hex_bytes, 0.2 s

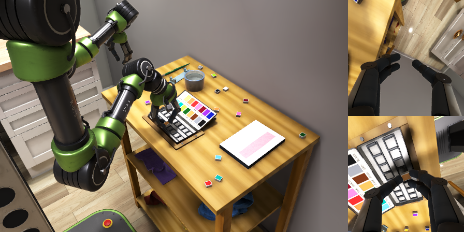R -72 733 838, 0 100 0, -93 0 -36, 11, tips 0 -15 145, 12 15 147, -12 11 146. L -277 705 1238, -1 100 0, -85 -1 53, 25, tips 0 22 145, 12 -20 146, -12 -20 146. Base. Camera 771, -4 65 76, 100 6 0

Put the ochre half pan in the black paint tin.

7F87FF814800800800FFF800800800800800800800800800800800800800800800CDE800800800800800800800800800800800800
